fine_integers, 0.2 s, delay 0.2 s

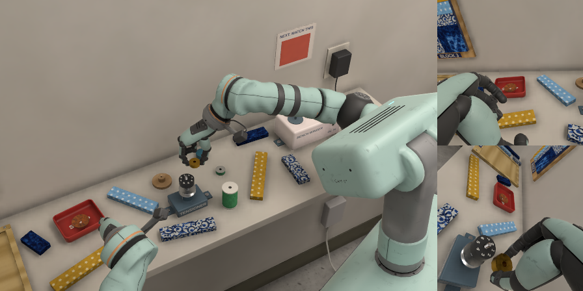R 564 -100 117, 0 0 -100, 68 74 0, 11, tips 13 22 105, 13 54 105, 6 38 53. L 505 142 133, 13 -56 -82, -98 -22 0, 31, tips 13 -10 91, 13 -69 91, 5 -36 62. Camera -55 514 974, 49 -55 -68, -75 -66 0
56380,-10046,11739,-11419,-29242,22,1094,1288,2228,10462,1261,5387,10548,551,3776,5313,50529,14233,13301,20952,-16806,6603,3069,1250,-956,9080,1285,-6934,9122,525,-3637,6200

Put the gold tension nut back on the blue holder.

56145,-8549,12561,-7135,-30594,-57,0,1378,3452,10161,1434,4235,10221,550,3779,5305,50547,14253,13288,20946,-16804,6610,3099,1244,-951,9076,1251,-6987,9087,527,-3651,6150
